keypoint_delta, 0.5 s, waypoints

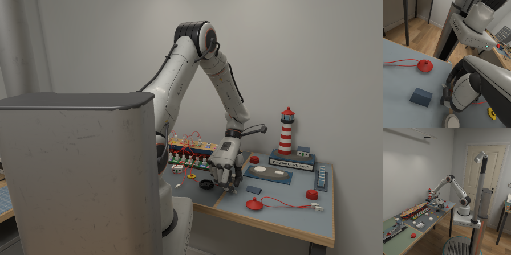R 148 519 901, 14 99 -7, -62 3 -79, 5, tips 24 48 155, 25 86 157, 9 62 105, -14 57 94, -30 55 84. Base. Camera 534, -1 29 96, 100 2 0

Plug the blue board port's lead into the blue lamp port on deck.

R502502507496500492500499499t500500500i500499500m500500500r500501499l500500500 B500501500
